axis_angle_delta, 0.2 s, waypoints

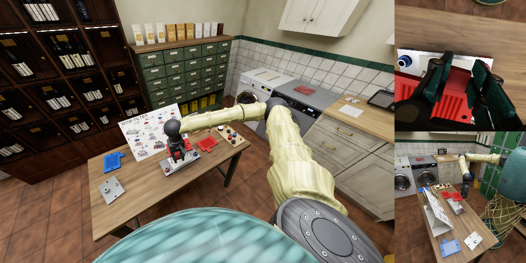R 577 -99 171, 0 0 -100, -2 100 0, 31. Base. Camera 126 -32 815, 66 -27 -70, -38 -92 0

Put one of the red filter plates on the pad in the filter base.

position: -0.3 -0.7 -0.3; rotation: 0.01 0.01 1.00 8.5; gripper: 2.1
base: 0.0 0.0 0.0
